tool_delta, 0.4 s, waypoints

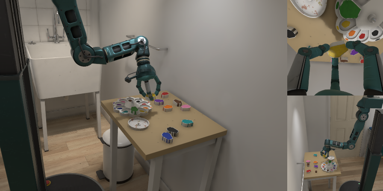R 66 436 994, 30 95 7, 5 -8 100, 42, tips 0 -24 153, 33 19 153, -22 13 153. Base. Camera 1344, 3 41 91, 100 -7 0

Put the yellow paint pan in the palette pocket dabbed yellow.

R549503533506519521485t500510496i492495498m516490492
